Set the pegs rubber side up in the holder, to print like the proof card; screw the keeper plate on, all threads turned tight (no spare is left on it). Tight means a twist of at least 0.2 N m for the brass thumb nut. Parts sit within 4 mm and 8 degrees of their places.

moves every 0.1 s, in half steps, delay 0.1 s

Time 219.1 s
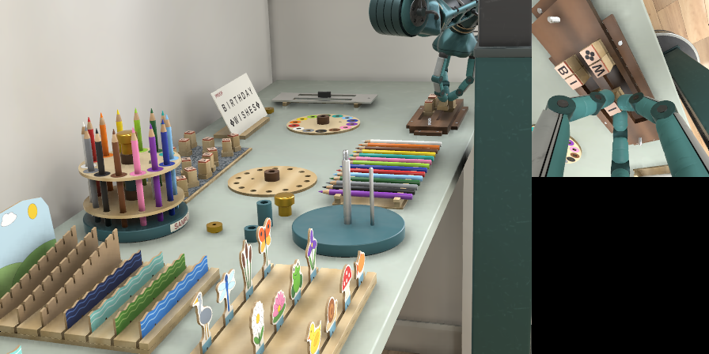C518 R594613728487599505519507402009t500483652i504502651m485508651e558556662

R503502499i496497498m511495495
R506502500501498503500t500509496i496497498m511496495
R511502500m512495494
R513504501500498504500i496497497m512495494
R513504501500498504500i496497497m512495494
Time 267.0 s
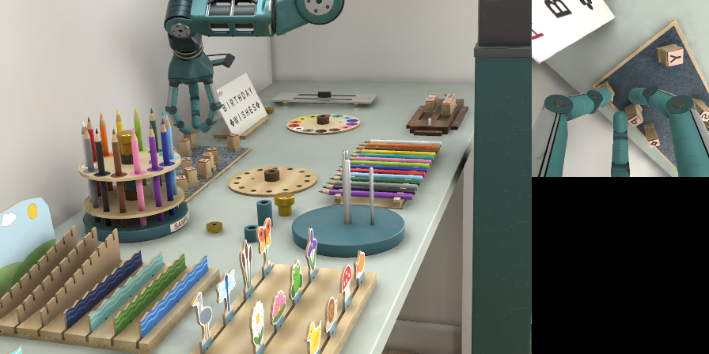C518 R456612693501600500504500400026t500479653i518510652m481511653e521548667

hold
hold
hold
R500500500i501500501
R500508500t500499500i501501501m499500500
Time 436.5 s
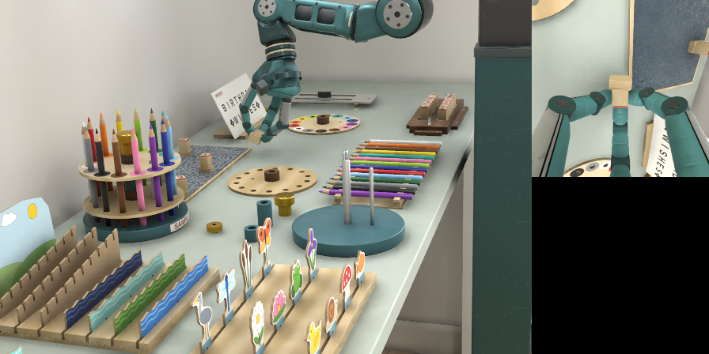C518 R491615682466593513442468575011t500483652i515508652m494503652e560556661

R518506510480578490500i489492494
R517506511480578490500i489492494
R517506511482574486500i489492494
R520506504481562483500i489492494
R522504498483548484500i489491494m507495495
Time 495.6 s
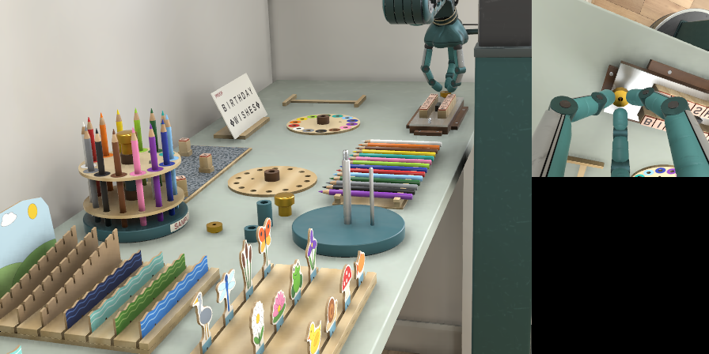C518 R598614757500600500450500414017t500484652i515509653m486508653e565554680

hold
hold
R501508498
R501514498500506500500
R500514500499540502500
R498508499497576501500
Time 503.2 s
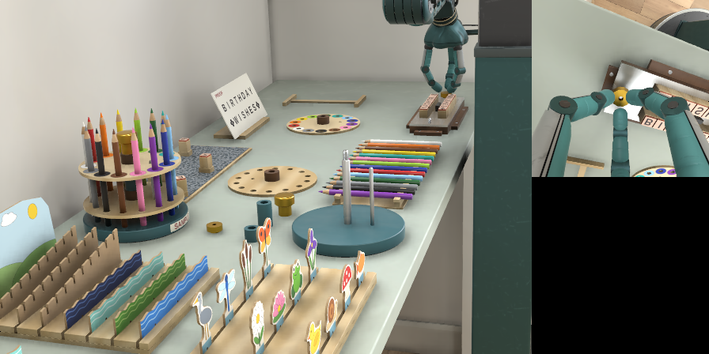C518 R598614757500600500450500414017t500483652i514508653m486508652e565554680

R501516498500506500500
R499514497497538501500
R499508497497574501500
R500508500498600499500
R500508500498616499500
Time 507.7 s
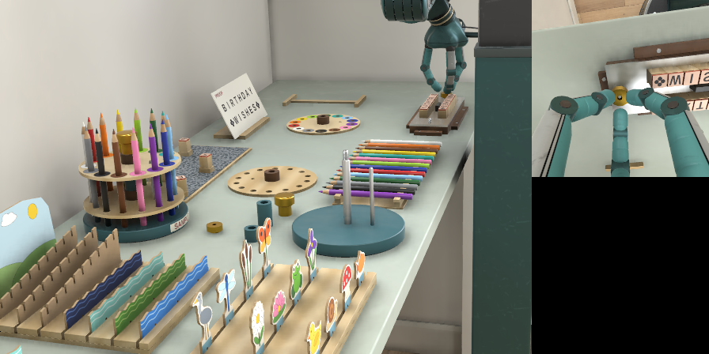C518 R598614757499600499423499437017t500484652i514508653m486508652e564553685

R503508499503440499500
R502514501501484498500
R500514500498536499500
R498508499499576502500
R498508499500600500500t500499500m500500501
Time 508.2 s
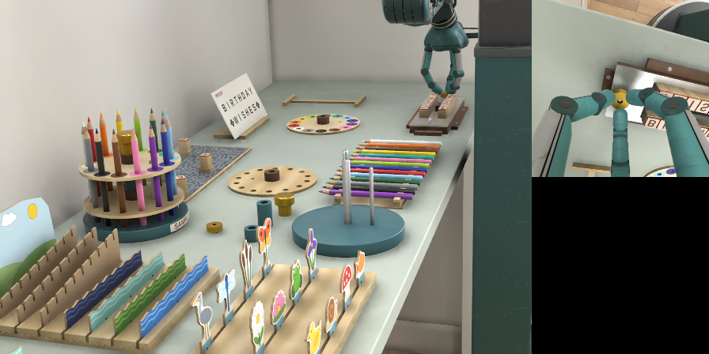C518 R598616757500600500435500424016t500484652i514508653m486508652e565553681

R500508500498616499500
R500506500498624499500
R500506500498626499500
R500506500496626498500
R501506498496626498500
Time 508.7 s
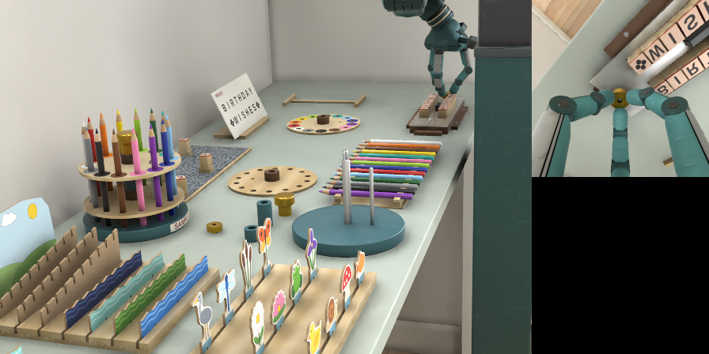C518 R598616757499600501401499516017t500483652i515509653m486508652e565549694

R501506498496626498500
R501506498496626498500m498501502
R502500496
R502488496497480501500i499500499
R499486497499408502500t500501501m498501501
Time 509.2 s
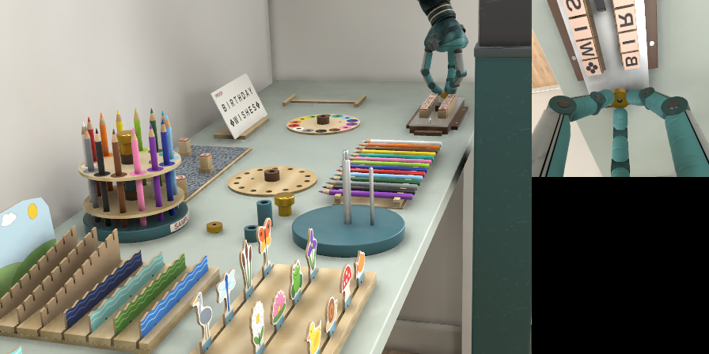C518 R598616757500600500447500585018t500483652i515509653m485508653e572539712

R497492497500380500500m500500499
R498500495501376498500
R500502496501376498500t500500499i500500501
R501502498500376500500
R503500499500376500500
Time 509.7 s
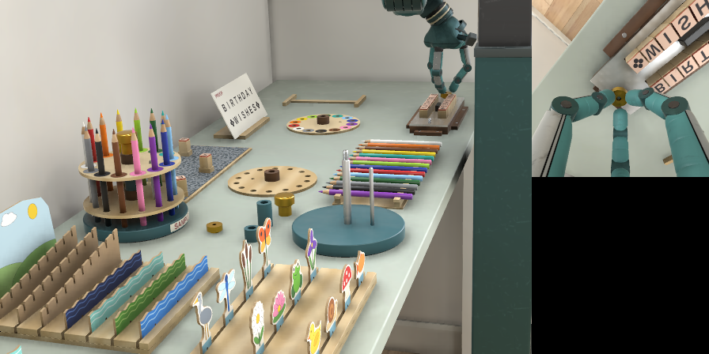C518 R597614757499600500400499506017t500484653i514508652m485509653e565549694

R502500501501382498500
R501500498503392499500
R501500498502406501500
R503500499502440501500
hold
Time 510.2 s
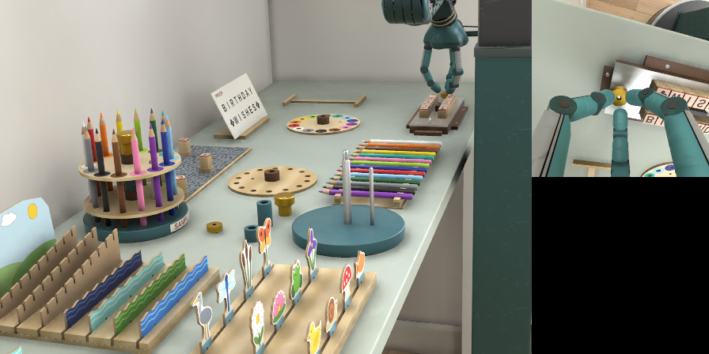C518 R598614757500600499446499416017t500483652i514508653m485509653e565554681

R502500501
R500500500
R500502500
R498510499
R499514497500506500500
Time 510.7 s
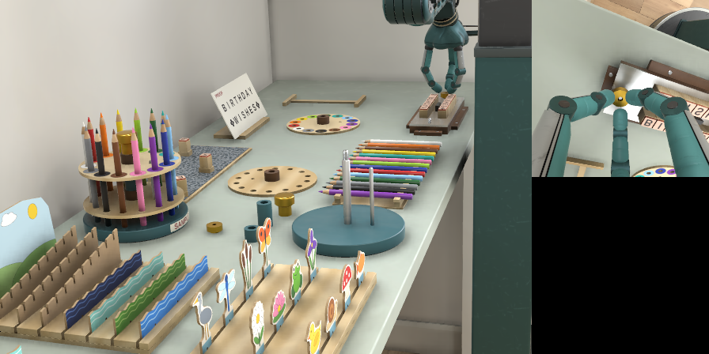C518 R598615757500600500450500414017t500483652i514508653m485509653e565554680

R501512498498538499500
R498508499498574499500
R497508501498600499500t500500501i502501501
R497508501500616500500m501499500
R497506501500624500500
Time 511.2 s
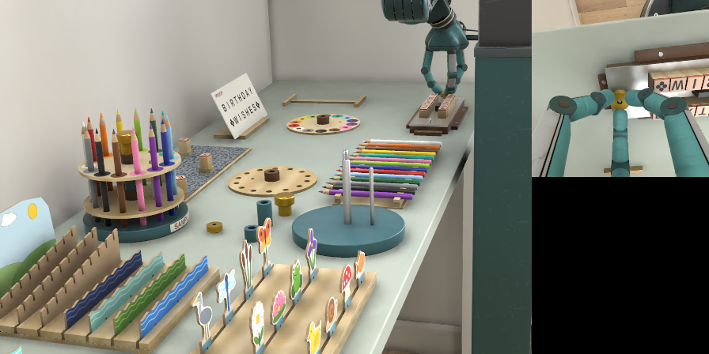C518 R598616757500600499418499443017t500483652i513508652m485509653e565553684

R497506501498626499500
R499506502498626499500i502501501
R499506502498624499500
R499506502498626499500m502499500
R499506502498626499500i502501501
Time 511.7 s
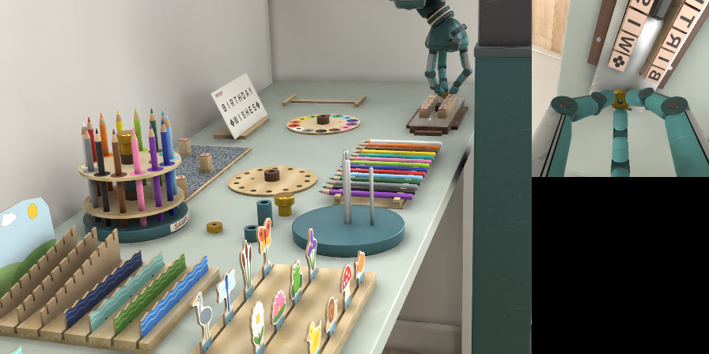C518 R598616757499600501418499557017t500483653i514508652m485509653e568545702

R500500500498572499500
R500490500497478501500m501499499
R498488499497406501500
R499492497500380500500t500500499
R500500496500378500500i499500499m499501500
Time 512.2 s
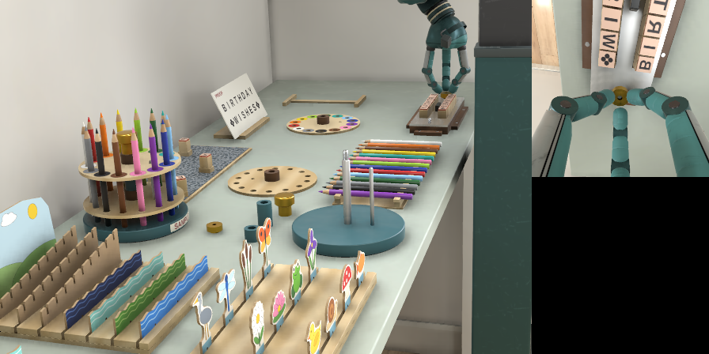C518 R598614757499600499418500558017t500483653i516509653m487508652e569543706

R500502496500376500500i499499500
R501500498500376500500
R500500500502376501500
R500500500502382501500
R501500498502390501500
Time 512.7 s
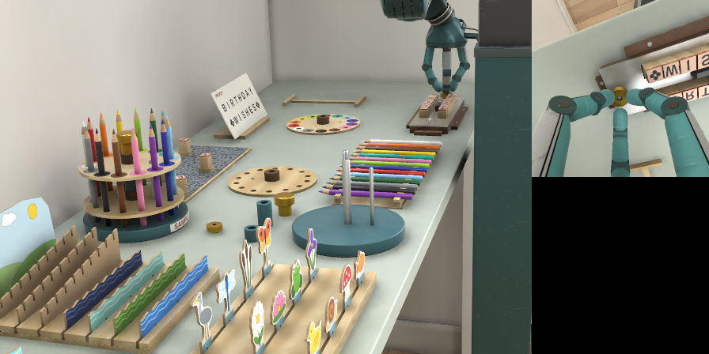C518 R598614757499600499412499453017t500483652i515508653m486508652e565552687

R501502498503406499500
R502508501503442499500
R502514501500484500500
R500514500499534502500
R499508497500574500500
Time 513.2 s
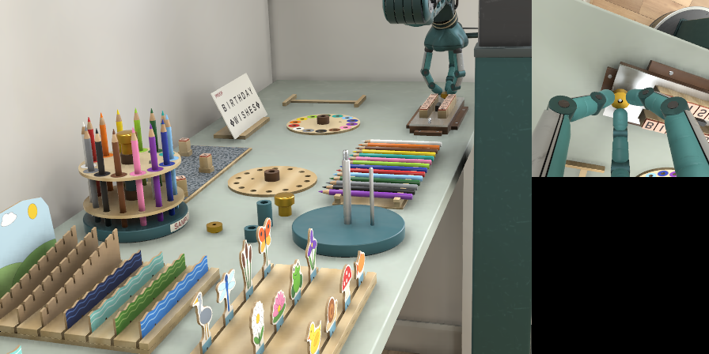C518 R598616757500600499446499416017t500483652i514508653m486508652e565554681

R498508499498600499500t500500501m500500501
R500506500498616499500
R500506500498624499500i500500499
R500506500499626497500t500501500
R501506498496628498500
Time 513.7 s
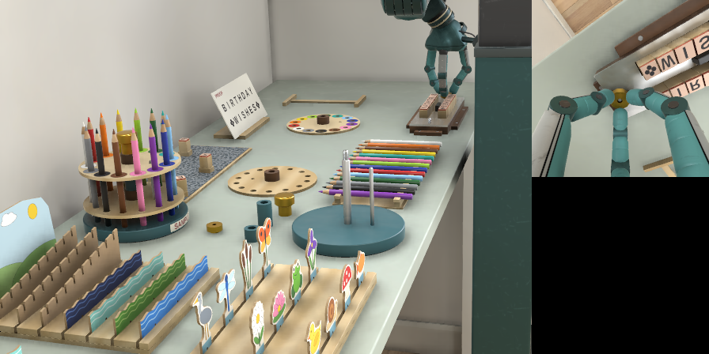C518 R598616757499600500400499494017t500483653i515509653m486508652e565551690

R501506498496626498500
R501506498496628498500m499501502
R501506498496626498500i499499500
R502500496498574499500m498501501
R499488497497480501500t500502499
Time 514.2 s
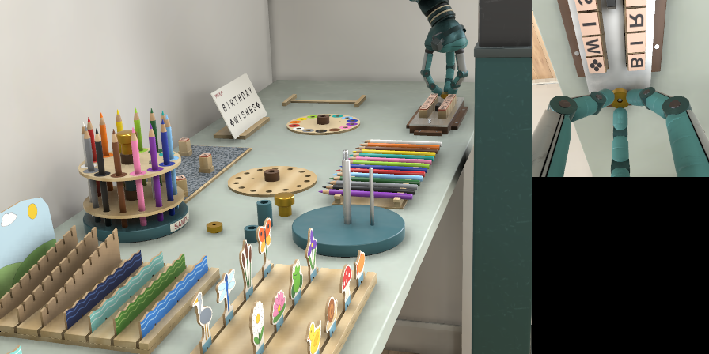C518 R598616757500600501448500585018t500483653i515509652m485508653e571540710

R497486497497406501500
R497492497498380499500
R500500496501378498500t500499500m501500499
R502502496500376500500
R501502498500376500500
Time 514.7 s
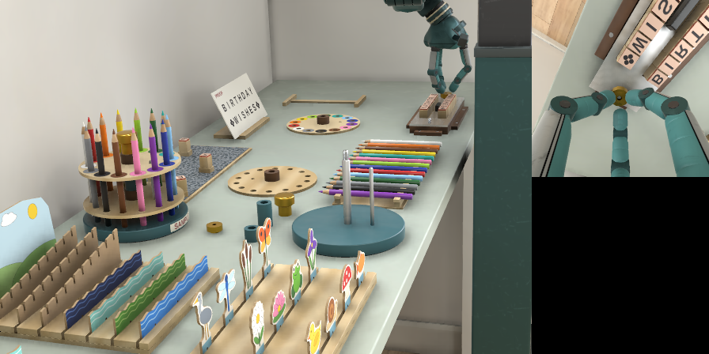C518 R598614757500600500402500517017t500484652i514508652m485509653e566547699

R501500498500378500500
R501500498502382501500
R501500498502390501500
R502500501503404499500
R502508501503440499500
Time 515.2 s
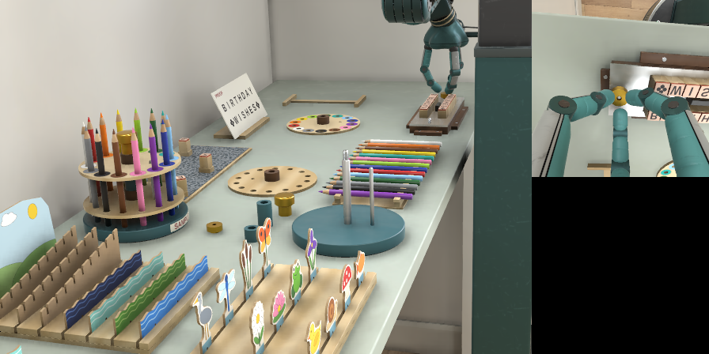C518 R598614757499600499435499424017t500483652i514508652m486508652e565553682

R502516501500484500500
R501514498500536500500
R498508499500576500500
R498508499498600499500i501501501
R498506499498614499500
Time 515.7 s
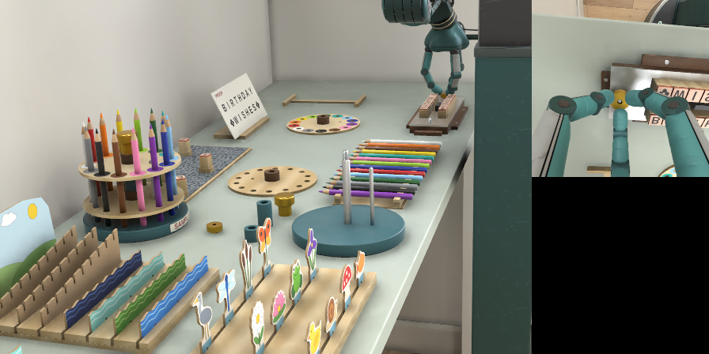C518 R598616757500600500423500436017t500483652i514508651m485509652e565553682

R497506501498624499500
R499506502498626499500t500501501i502501502
R500506500498628499500m501500501
R500506500499628497500
R500506500499626497500
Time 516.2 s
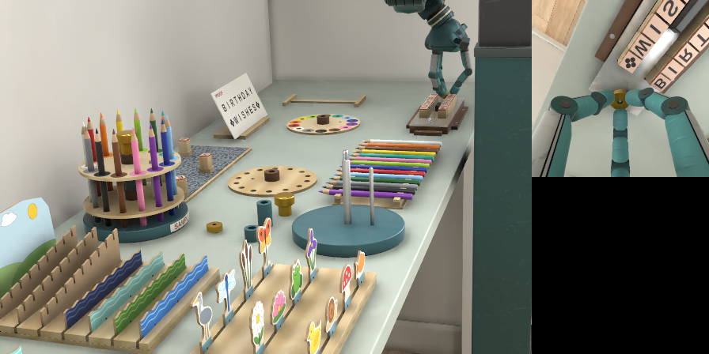C518 R598616757499600500407499538017t500483653i514508652m485509653e566547698

R500508500498626499500
R500500500496574498500i502501502
R500490500496480498500t500501499
R500488500498406499500
R499494497500380500500i500500499
